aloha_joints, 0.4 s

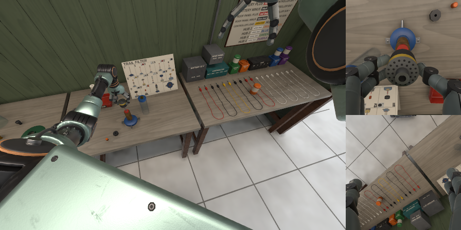R joints 112 -20 4 8 -115 -68, 623 -19 670, 0 0 -100, 0 100 0, 126, tips 0 -75 146, 12 74 147, -12 74 147. L joints 30 36 60 31 -95 -74, 529 538 220, 1 1 -100, -54 84 0, 38, tips 0 28 145, 12 -28 146, -12 -27 146. Torso joints 894. Base. Camera 123 29 865, 54 21 -81, 37 -93 0
[0.524, 0.632, 1.055, 0.535, -1.649, -1.296, 0.30, 0.000, 0.028, 0.145, 0.012, -0.028, 0.146, -0.012, -0.027, 0.146, 1.949, -0.346, 0.077, 0.137, -2.001, -1.189, 1.00, 0.000, -0.075, 0.146, 0.012, 0.074, 0.147, -0.012, 0.074, 0.147, 0.894, 0.000, 0.000, 0.000]

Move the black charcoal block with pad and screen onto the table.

[0.520, 0.669, 1.217, 0.582, -1.800, -1.239, 0.18, 0.000, 0.015, 0.142, 0.012, -0.017, 0.143, -0.012, -0.018, 0.144, 1.951, -0.346, 0.072, 0.138, -1.999, -1.190, 1.00, 0.000, -0.075, 0.146, 0.012, 0.074, 0.147, -0.012, 0.074, 0.147, 0.893, 0.000, 0.000, 0.000]
